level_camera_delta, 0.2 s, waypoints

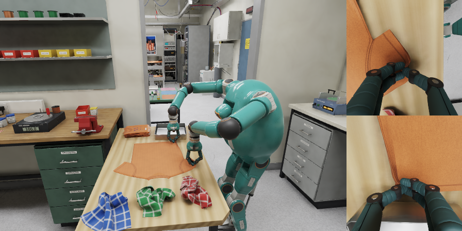R -9 649 1330, 0 100 0, -100 0 -9, 0, tips 0 0 140, 12 0 141, -12 4 144. L 114 651 1032, 0 100 1, 99 0 -14, 0, tips 0 4 141, 12 -6 144, -12 -5 144. Base. Camera 668, -1 32 95, 100 2 0

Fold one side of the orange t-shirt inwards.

R505494500t500516489i500488493m500482491 L504494500500500500500t500479487i500518491m500517491 B500500500
